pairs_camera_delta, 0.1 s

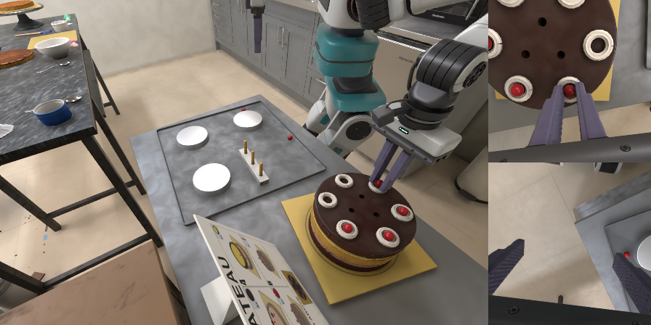R 57 -484 933, 5 70 71, -8 71 -70, 128. L 307 42 516, 5 70 71, -43 -63 65, 18. Base. Camera 545, -5 -70 -71

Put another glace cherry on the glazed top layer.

R: position x=+0 y=+0 z=+0 | L: position x=+0 y=+0 z=+0 rotation rx=+0.0 ry=+0.0 rz=+0.1 grip=+14 | base forward=+0 left=+0 turn_left=+0.0
